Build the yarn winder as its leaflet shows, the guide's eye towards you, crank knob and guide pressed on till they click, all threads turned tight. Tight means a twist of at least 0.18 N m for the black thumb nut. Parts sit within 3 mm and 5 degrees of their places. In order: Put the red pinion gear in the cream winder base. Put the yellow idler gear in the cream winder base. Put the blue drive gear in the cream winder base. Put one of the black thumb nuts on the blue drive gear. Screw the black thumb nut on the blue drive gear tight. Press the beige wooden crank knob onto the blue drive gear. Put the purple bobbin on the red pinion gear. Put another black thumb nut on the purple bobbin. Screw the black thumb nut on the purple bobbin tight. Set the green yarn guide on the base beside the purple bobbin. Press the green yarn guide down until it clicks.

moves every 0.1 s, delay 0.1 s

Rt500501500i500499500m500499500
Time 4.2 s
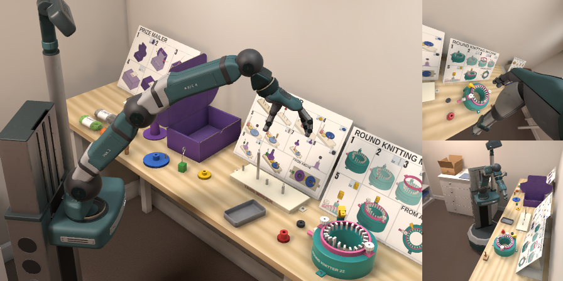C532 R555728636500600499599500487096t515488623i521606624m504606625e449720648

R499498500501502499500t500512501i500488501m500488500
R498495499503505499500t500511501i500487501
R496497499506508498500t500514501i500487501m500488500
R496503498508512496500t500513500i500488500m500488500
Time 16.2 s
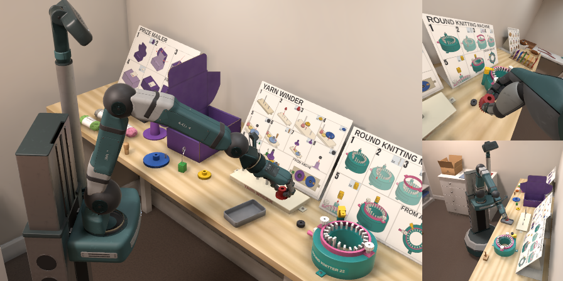C532 R556785647521591537588500452018t516528624i521562626m504561625e437706638

R490489555500489500500
R490491556501489500500
R490491557501489500500
R490491557500488500500
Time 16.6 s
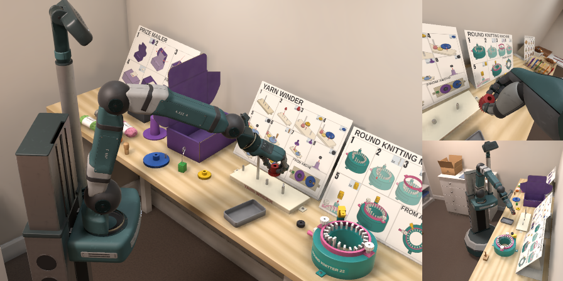C532 R551780670514591540594500467018t515529624i522562626m504561625e433705641

R489492557500488501500
R489493557501489500500
R489496556501489500500
R490501553501490500500
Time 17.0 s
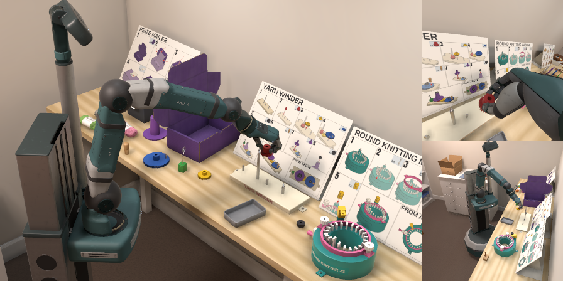C532 R547776690508591541598500482018t515529624i522562626m504561625e434705644

R492510540501493500500
R495515526501495500500t503515496m501495498
R497514513
R498509506
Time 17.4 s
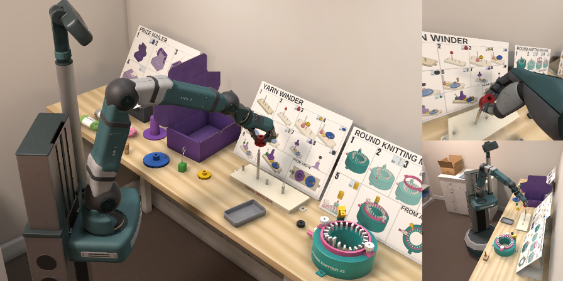C532 R543778709503591542600500494018t515529624i522562626m504561625e438707648

R499504502
hold
hold
hold
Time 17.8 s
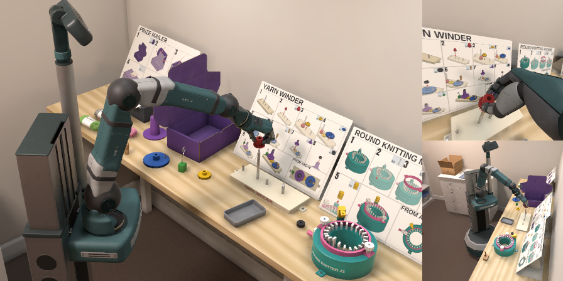C532 R543781711502590543600500496018t516528624i522562626m504560625e438707649

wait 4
R500501500499499500500
R500502500
R500502500499499500500
R500502500498498500500
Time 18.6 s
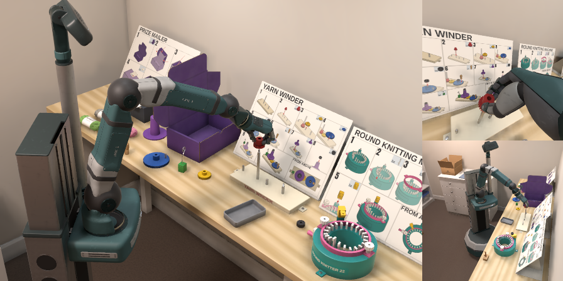C532 R543782711502591542600500497018t516528624i522562626m504560625e439707649

R501503500
R501503501499499500500
R500504500499499500500
R499504500499499500500
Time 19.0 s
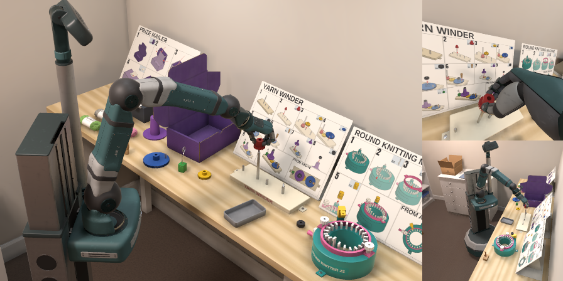C532 R543783711501592540600500499018t516528624i522562626m504560625e440707649

R500504500
R500504500
R500504500
R500504500
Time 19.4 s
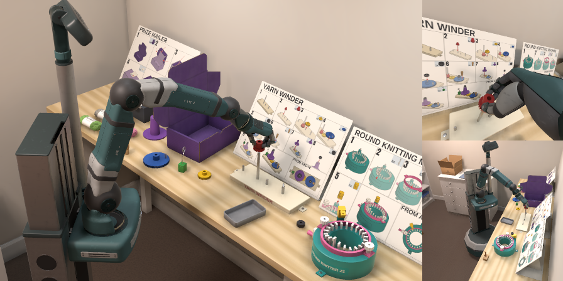C532 R543785711500592539600500499018t516528624i522562626m504560625e440707650

R500505500
R500505500
R500505500
R500505500
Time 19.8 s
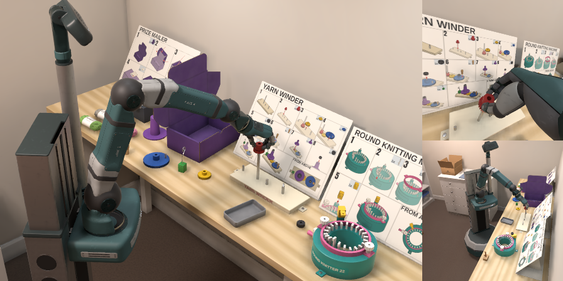C532 R543787711500592539600500499018t516528624i522562626m504560625e441708650

R500505500
R500504499
R500504499t500516496
R500503500
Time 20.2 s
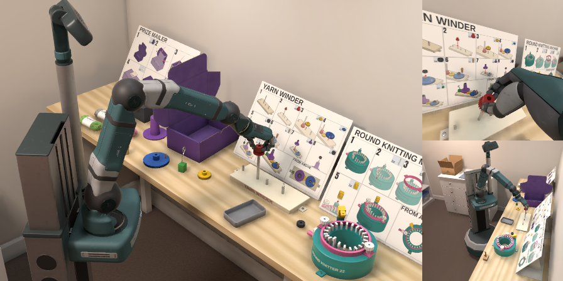C532 R543789711500592539600500499018t516528624i522562626m504560625e441708650

R500502500
hold
hold
hold
R500510500
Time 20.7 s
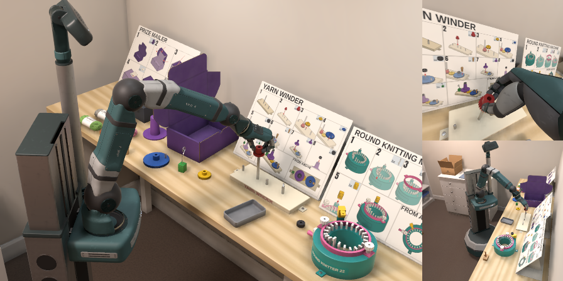C532 R543790711500592539600500499018t515528624i522562625m504560625e442708651

R500522500
R500531500
R500536500
R500537500
